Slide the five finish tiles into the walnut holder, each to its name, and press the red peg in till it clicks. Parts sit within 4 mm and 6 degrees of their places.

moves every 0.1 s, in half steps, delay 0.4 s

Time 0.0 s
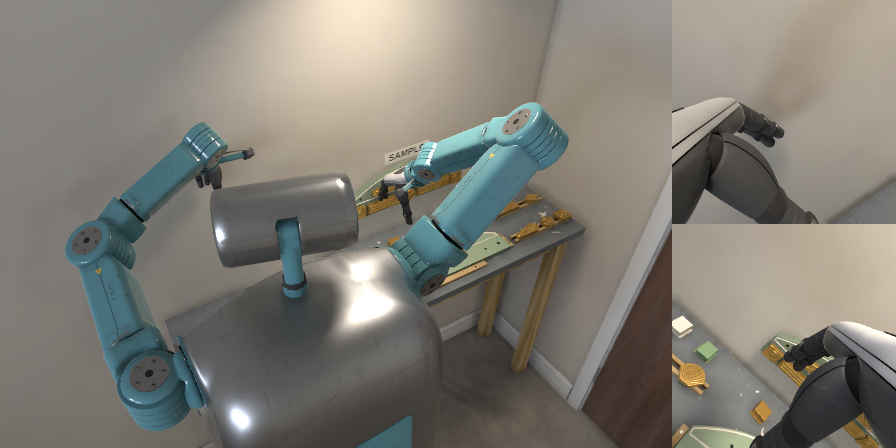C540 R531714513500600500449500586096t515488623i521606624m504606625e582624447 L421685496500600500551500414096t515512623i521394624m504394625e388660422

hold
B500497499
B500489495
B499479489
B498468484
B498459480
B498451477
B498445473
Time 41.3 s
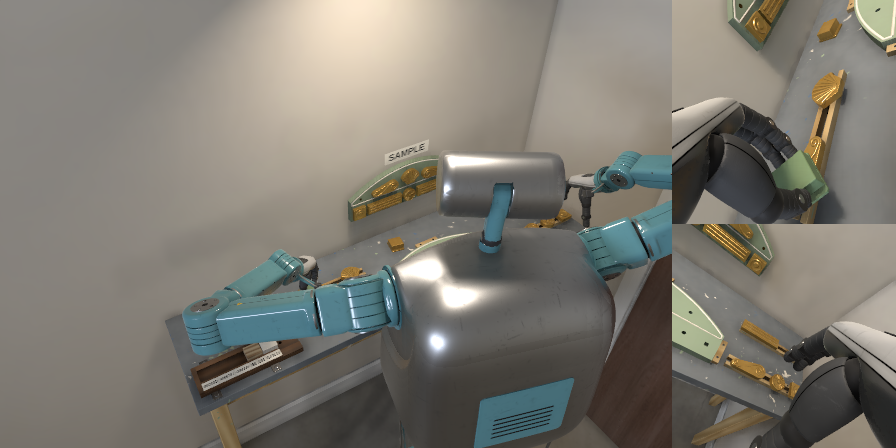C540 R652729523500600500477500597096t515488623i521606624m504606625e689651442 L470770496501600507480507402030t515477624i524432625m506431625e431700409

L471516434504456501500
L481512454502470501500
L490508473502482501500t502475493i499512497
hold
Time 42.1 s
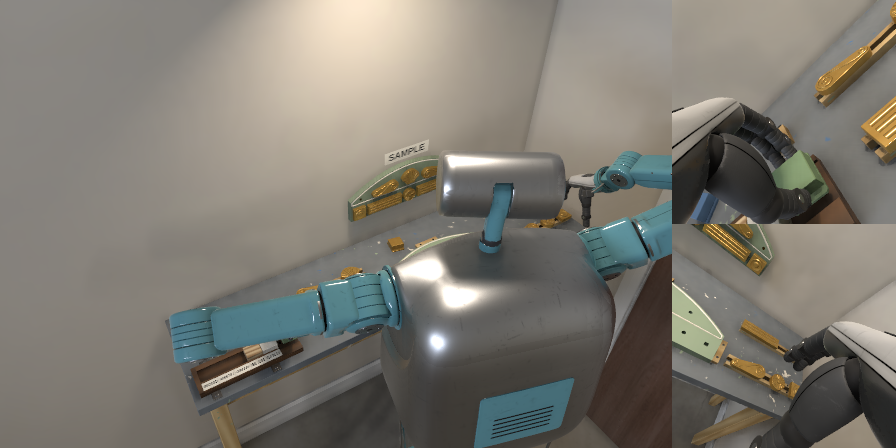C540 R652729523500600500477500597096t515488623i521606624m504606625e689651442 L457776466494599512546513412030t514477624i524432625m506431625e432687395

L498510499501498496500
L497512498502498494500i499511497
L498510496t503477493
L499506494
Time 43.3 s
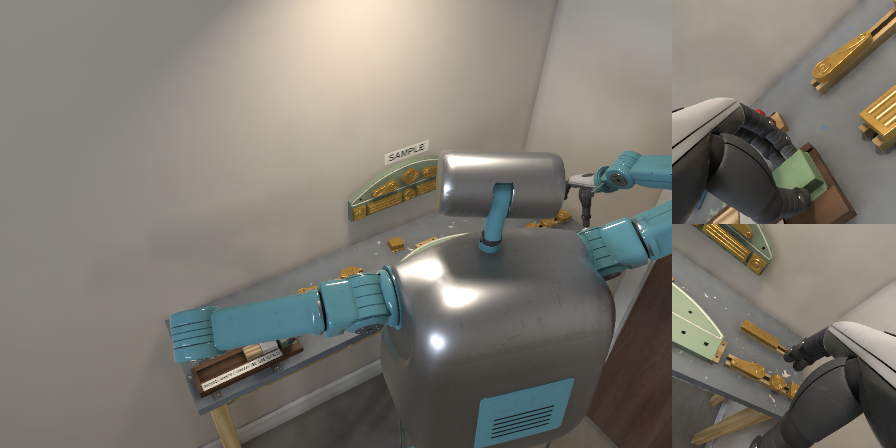C540 R652729524500600500477500597096t515488623i521606624m504606625e689651442 L456779465499600507548506413030t515476624i524431626m506431625e432687395

L466502482
L464500481t502479495m500510497
L470500483
L478500486t502478494
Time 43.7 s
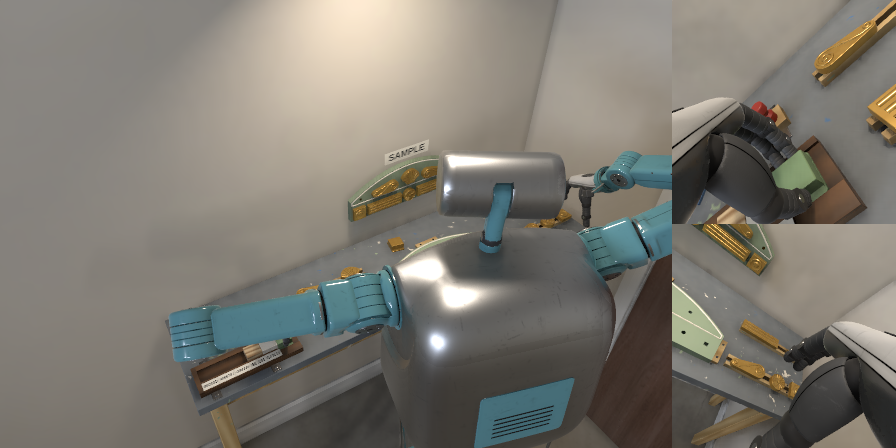C540 R652729524500600500477500597096t515488623i521606624m504606625e689651442 L453779464503600501548500412030t515477624i524432626m506431625e432686394

L484500491
L491502496
hold
hold
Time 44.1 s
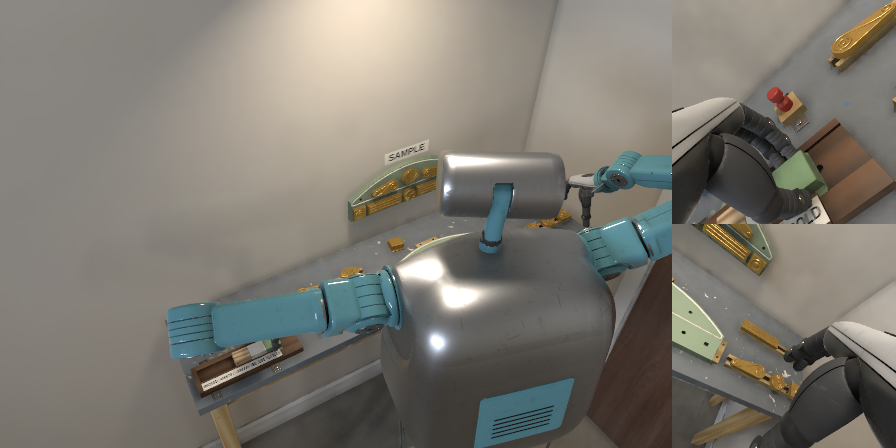C540 R652729524500600500477500597096t515488623i521606624m504606625e690651442 L446779460503600501548499412030t515477624i524432625m507431625e433680392

hold
Lt501489498i499505499m500505499
Lt500499500i500501500m500501500
Lt500501500i500499500m500499500
Lt500501500i500498500m500498500
Lt500502500i500498500m500498500
Lt500502500i500497500m500497500
Lt500506500i500493500m500492500
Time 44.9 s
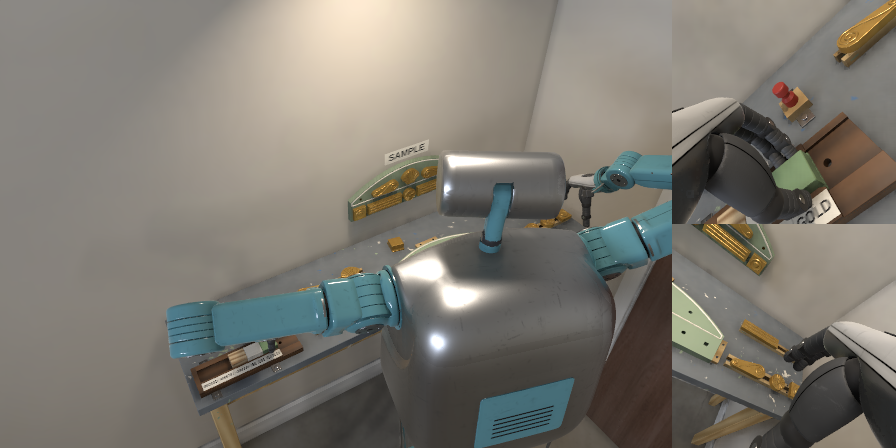C540 R652729524500600500477500597096t515488623i521606624m504606625e689651442 L445779459503600501548500412033t514478625i524431626m507431626e433679391

Lt501504500m499491500
Lm499492500
Lm499495500
L499490502m500497500
L494474501500496500500e506486485
L474464501500486500500t500499500m500502500e509478481
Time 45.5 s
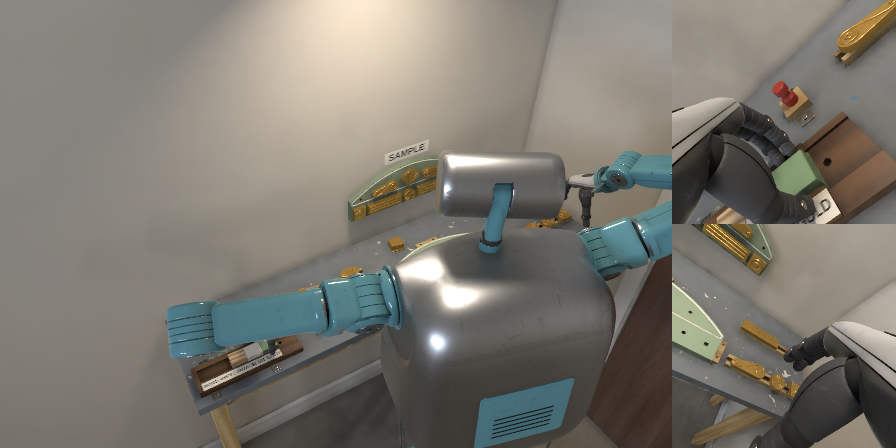C540 R652729524500600500477500597096t515488623i521606624m504606625e689651442 L445779459503600501548499412045t515484625i524424626m507424625e433679391

L443464503500470500500m500503500
L415474505499454502500m500503500
L398486507499444502500
L391498507499440502500
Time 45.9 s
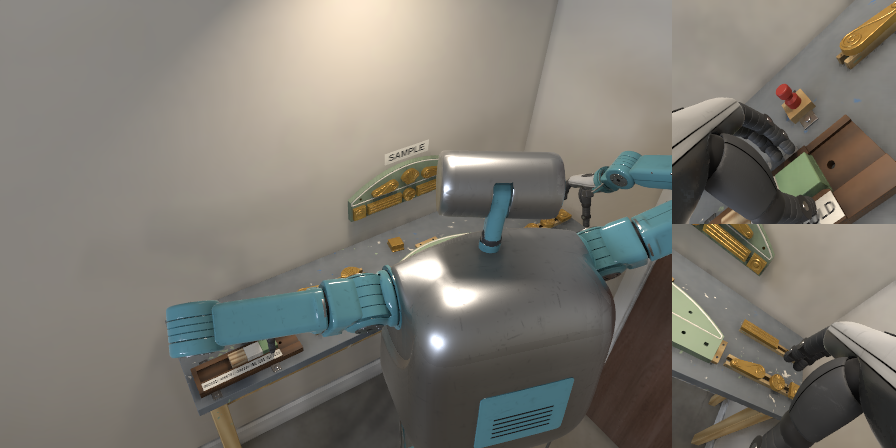C540 R652729524500600500477500597096t515488623i521606624m504606625e689651442 L444777459503600501549499413048t515484625i524422626m506419625e434677390

L388506507499440502500
L394510507498444503500
L404512506498448503500
L422512505498458503500
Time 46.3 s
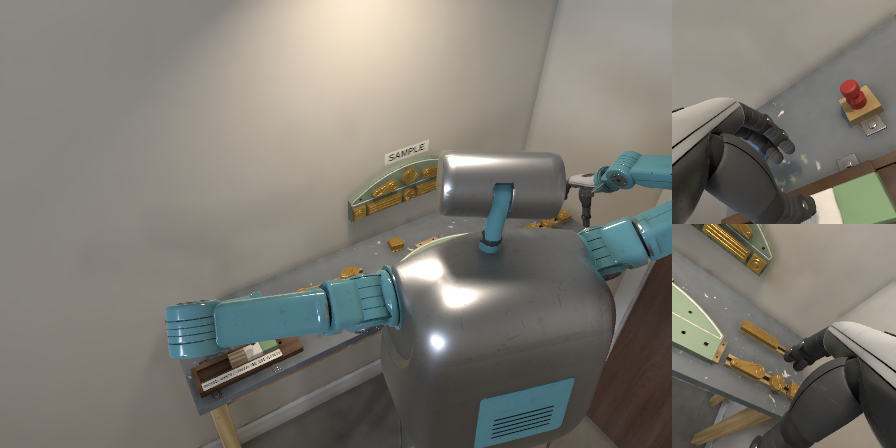C540 R652729524500600500477500597096t515488623i521606624m504606625e690651442 L428771460502600501573499432046t515483625i524422626m506422625e434675389

L446510503499470502500
L469504502500484503500
L487502501500494503500
hold
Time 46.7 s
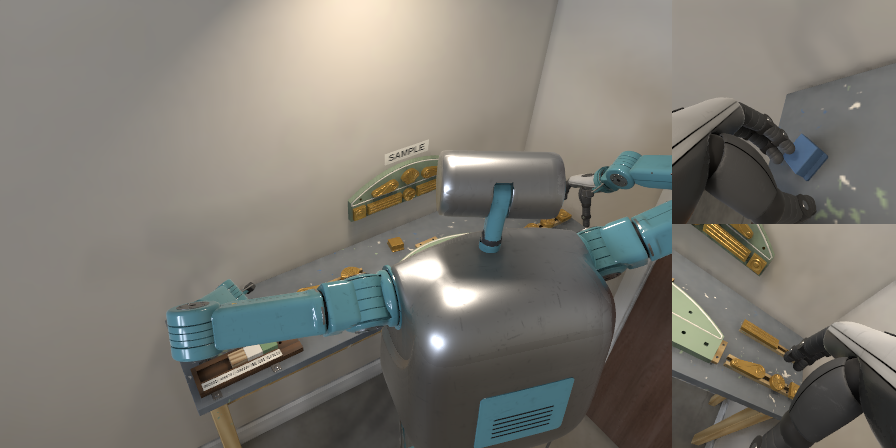C540 R652729524500600500477500597096t515488623i521606624m504606625e690651442 L405773462501600500595499468046t515483625i524422626m506422625e432683394

hold
L502510511500500500500
L503522520
L502526521500498500500
